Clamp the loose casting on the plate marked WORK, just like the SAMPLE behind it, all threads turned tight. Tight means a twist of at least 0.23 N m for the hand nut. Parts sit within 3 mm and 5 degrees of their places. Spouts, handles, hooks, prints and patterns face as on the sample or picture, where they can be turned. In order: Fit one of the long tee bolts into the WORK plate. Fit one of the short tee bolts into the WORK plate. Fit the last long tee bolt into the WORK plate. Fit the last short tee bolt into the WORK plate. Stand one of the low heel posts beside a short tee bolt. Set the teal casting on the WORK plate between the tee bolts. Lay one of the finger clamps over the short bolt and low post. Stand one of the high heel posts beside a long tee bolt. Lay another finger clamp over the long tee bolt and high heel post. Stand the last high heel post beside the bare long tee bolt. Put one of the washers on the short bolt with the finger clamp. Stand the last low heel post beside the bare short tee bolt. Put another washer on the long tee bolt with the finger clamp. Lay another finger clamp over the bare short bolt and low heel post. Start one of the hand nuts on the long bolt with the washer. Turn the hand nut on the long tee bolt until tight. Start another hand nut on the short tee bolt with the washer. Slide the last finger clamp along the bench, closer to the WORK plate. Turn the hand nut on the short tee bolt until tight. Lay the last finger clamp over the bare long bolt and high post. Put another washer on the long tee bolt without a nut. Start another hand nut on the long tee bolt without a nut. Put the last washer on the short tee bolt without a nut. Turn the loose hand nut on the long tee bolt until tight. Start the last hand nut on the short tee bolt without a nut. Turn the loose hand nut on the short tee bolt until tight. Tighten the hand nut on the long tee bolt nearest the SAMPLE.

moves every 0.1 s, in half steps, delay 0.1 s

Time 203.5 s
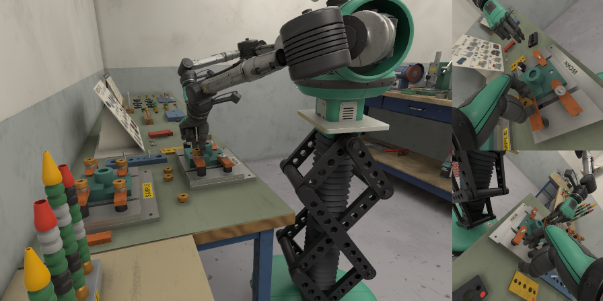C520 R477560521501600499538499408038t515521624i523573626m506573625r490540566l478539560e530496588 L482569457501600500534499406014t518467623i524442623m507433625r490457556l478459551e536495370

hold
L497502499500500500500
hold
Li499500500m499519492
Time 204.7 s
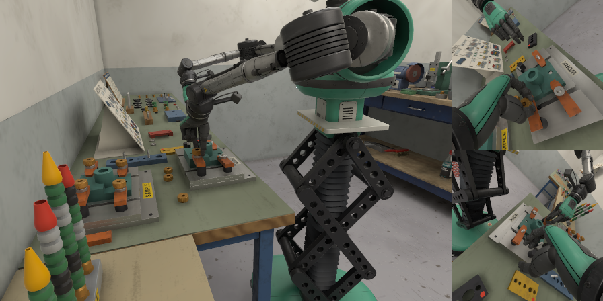C520 R477560521501600499538499408038t515521624i523573626m506573625r490540566l478539560e530496588 L483569457502600500534500406015t517467623i523445622m508431625r490457556l478459551e536495370

Lt496506500i500492501m500495500r500501502l500501501
Lt497508501i501489502m499497500r500503503l500502505
Lt498508501i501488502m499499500r500502506
Lt500505501i501493502m499502500r500501504
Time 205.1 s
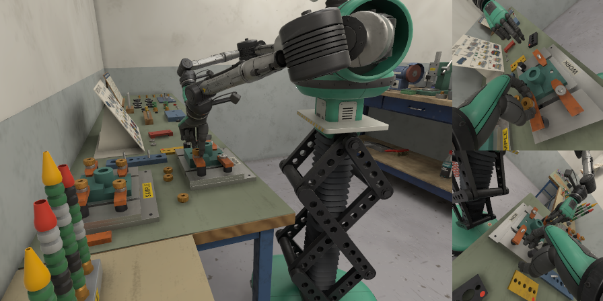C520 R477561521501600499538499408038t515521624i523573626m506573625r490540566l478539560e530496588 L482569457502600500534500406028t514474623i523435624m508427625r490459558l478460552e536495370

L500498500500496500500t501501500i500498501l501500502
L500498500499484503500t501499500r500500502l501500502
L497498499499470503500r500500502
L499498498498454501500r500500502l500500502
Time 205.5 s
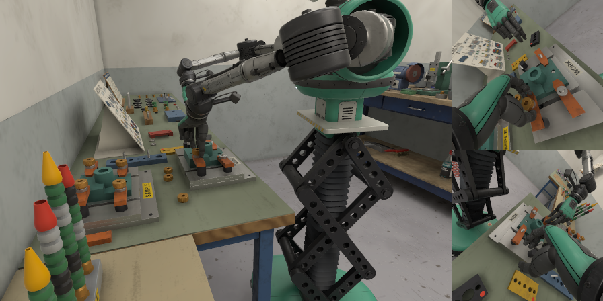C520 R476561521501600499538499408038t515521624i523573626m506573625r490540566l478539560e530496588 L481569457501600500542500409034t515478624i524429626m507429625r490460562l479461557e537494369

L500498500500442500500r500500502l500500502
L498498501500438500500r500500502
L496498500500440500500r500500502
L496500500501452502500
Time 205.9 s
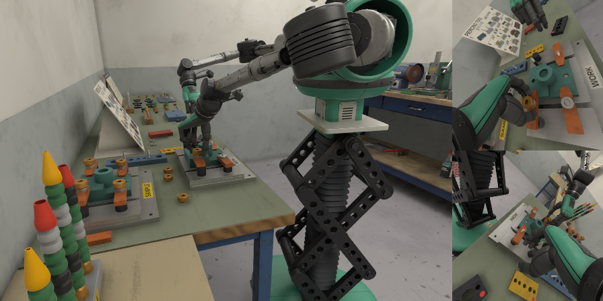C520 R477561521501600499538499408038t515521624i523573626m506573625r490540566l478539560e530496588 L481569457501600499575499434033t515477624i523429626m507429625r490460565l478461559e537496369

L497498499501466502500t500497500i500504500m500503500
L500498500500480500500t500496500i500505500m500505500
L500500500500490500500t500496500i500506500
Lt500496500i500506500m500505500
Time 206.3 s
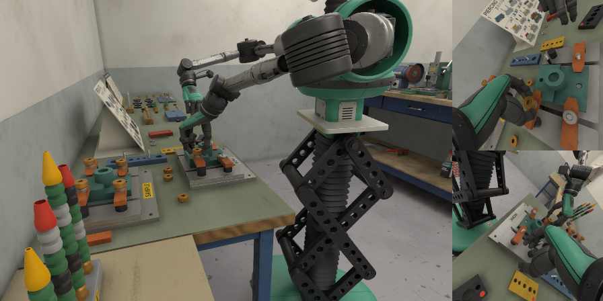C520 R477561521501600499538499408038t515521624i523573626m506573625r490540566l478539560e530496588 L481568457500600500588500452027t515474624i524433626m507432625r490460566l478461559e537498370

Li500503500m500499500
Lt501492498i499505498m500504498
Lt502479493i498511496m499511496r500500497l501500498
Lt503476491i498513495m499513495
Lt502476492i498513496m499513495r500500497l501500497
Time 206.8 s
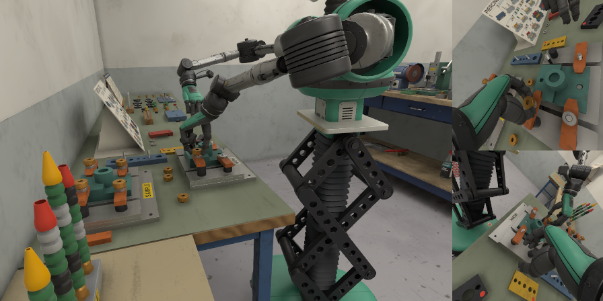C520 R476561521501600499538499408038t515521624i523573626m506573625r490540566l478539560e530496588 L481569457500600500588500453021t515471624i524436625m506434625r490460564l479461558e537498370

Lr500500497
L498498501500506500500r500500497l501500498e497490502
L496498500500512500500r500500497l500500498
L496498500500516500500
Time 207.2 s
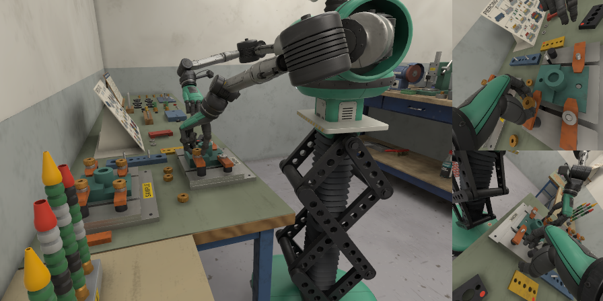C520 R477561521501600499538499408038t515521624i523573626m506573625r490540566l478539560e530496588 L481569457501600500586499449021t515472624i523437625m505435625r490460560l479461555e536496370

L497498502500520500500t502473490i498513496m500513495r500499497l500500498
L497498502500522500500t502470488i498515495m500514495l500499498
L497498502500522500500t501466486i498517494m500515494
L497498502500522500500t501466485m500515493r499499498l500499499
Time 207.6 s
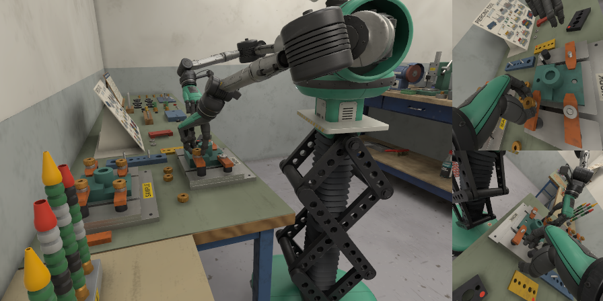C520 R477561521501600499538499408038t515521624i523573626m506573625r490540566l478539560e530496588 L480569457501600500577499437020t518472624i523437625m505436625r490459558l479460553e537495370

L498498501500522500500t499465485l500499499
L499498503501522502500m500514494r500499499l500499499
L498498504501520502500
L497498502500514500500t497466485i497515494r500498499l500499499
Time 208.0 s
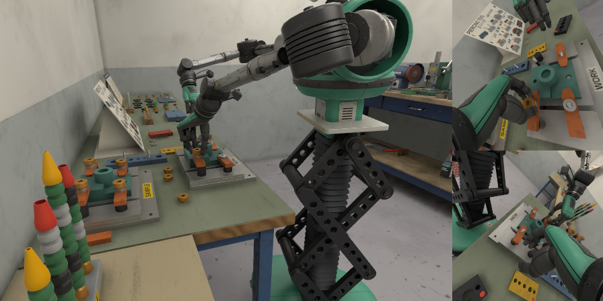C520 R477561521501600499538499408038t515521624i523573626m506573625r490540566l478539560e530496588 L480569457501600500567499426019t520471624i524439625m505437624r490458556l478459551e537494369

L497498502500510500500
L497498502500510500500
L497498502500508500500t495466485
L497498502501508502500
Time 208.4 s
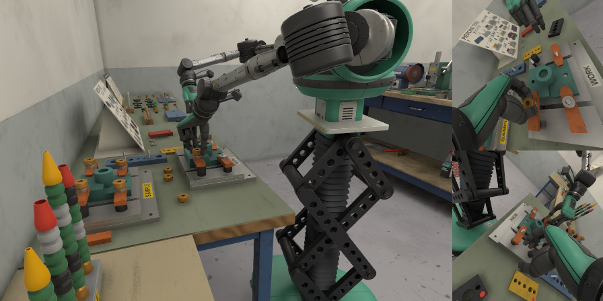C520 R477561521501600499538499408038t515521624i523573626m506573625r490540566l478539560e530496588 L481569457501600500562499422019t520471624i523439625m505437624r490457556l478458551e537494370

L497498502501508502500
L497498502500508500500t493466485i499514495
L497498502500510500500
L496498500500510500500
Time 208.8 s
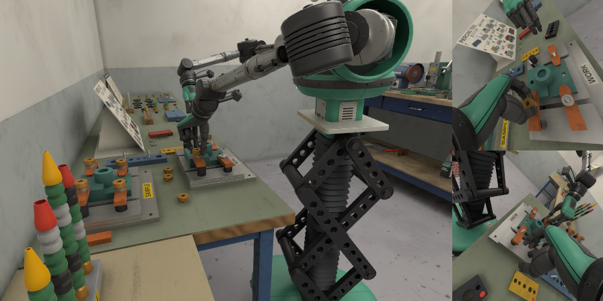C520 R477560521501600499538499408038t515521624i523573626m506573625r490540566l478539560e530496588 L481569457501600500558499418018t519471624i524441624m505436625r490457556l478458551e536493370

L493498500500508500500t493466485i498510496m500515493
L492498498501508502500e498492501
L492498498501510502500
L492498498498514501500
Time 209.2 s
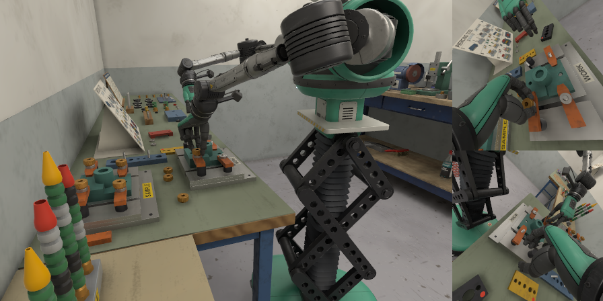C520 R477560521501600499538499408038t515521624i523573626m506573625r490540566l478539560e530496588 L481569457501600500553500415017t518470624i524442624m505436625r490457556l478458551e536493370

L492498498498520501500
L490498499500522500500t492468485i498508497m501516492
L490498499501520502500
L490498499501514502500
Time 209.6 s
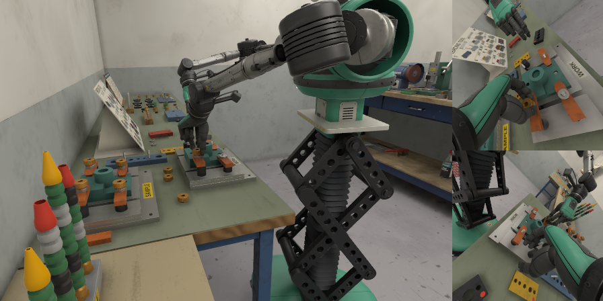C520 R477560521501600499538499408038t515521624i523573626m506573625r490540566l478539560e530496588 L482569458501600500540499408015t519469624i523443623m507436625r490457556l478458551e536494371

L487498499501508502500
L487498499501506502500t490469485i499506498m498516493
hold
L487498499498504501500
